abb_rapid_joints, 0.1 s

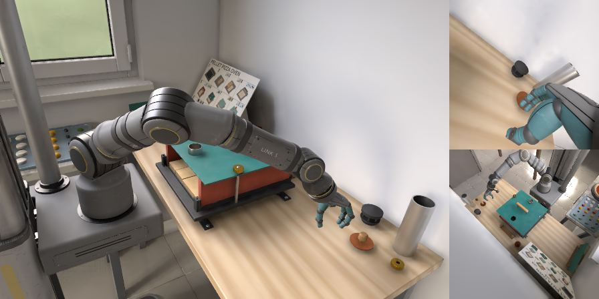R joints -115 -52 -139 80 -40 25 6, 543 -319 67, -1 0 -100, 94 -35 -1, 42, tips 13 12 104, 18 66 105, 4 67 105. Torso joints 515. Base. Camera -9 -696 601, 45 75 -48, 87 -50 4
MoveAbsJ [-115.0,-52.0,-138.5,79.7,-40.2,25.4,6.0], vmax, fine, tool0;
g_MoveTo 42.2;
Set_thumb [12.9,11.9,104.5];
Set_index [17.6,66.5,105.4];
Set_middle [3.6,66.9,105.5];
Set_torso [514.9];
Set_base [0.0,0.0,0.0];

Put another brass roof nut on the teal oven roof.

MoveAbsJ [-115.0,-51.9,-138.5,79.8,-40.2,25.4,6.0], vmax, fine, tool0;
g_MoveTo 42.0;
Set_thumb [13.1,11.9,104.4];
Set_index [17.5,66.2,105.4];
Set_middle [3.7,67.0,105.4];
Set_base [15.0,-48.0,0.0];
